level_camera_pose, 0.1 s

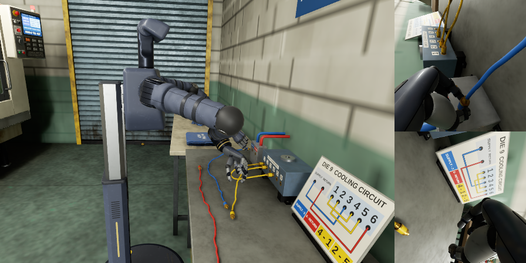R 176 444 891, -11 75 -65, 98 0 -18, 19, tips 15 23 124, 15 71 125, 6 43 75, -10 40 66, -22 39 60. L 331 514 1475, 68 73 5, -7 0 100, 5, tips 16 -32 124, 16 -60 125, 7 -45 62, -10 -43 55, -22 -42 51. Base. Camera 1459, 1 27 96, 100 -3 0
R544611473489575435598500482019t500500500i500500500m500500500r500500500l500500500 L583628619568573505493500600005t500500500i500500500m500500500r500500500l500500500 B500500500

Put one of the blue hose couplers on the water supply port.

R543611471489572431599500484019 L585630619568573505492500600000t503486496i502513495
